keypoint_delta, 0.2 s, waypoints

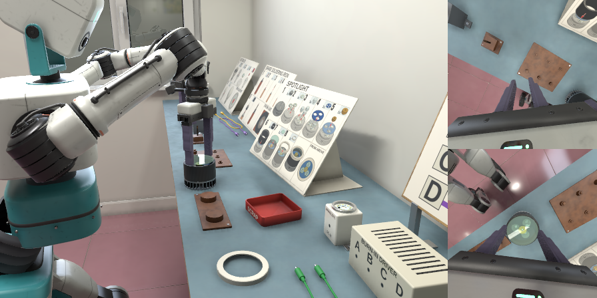R -80 374 1084, 0 100 0, 53 1 85, 85. L -134 332 1366, 0 100 0, 73 0 -68, 34. Base. Camera 1243, -1 31 95, 100 2 0

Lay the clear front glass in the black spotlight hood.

R500504500502500504498500496 L500500500 B500500500
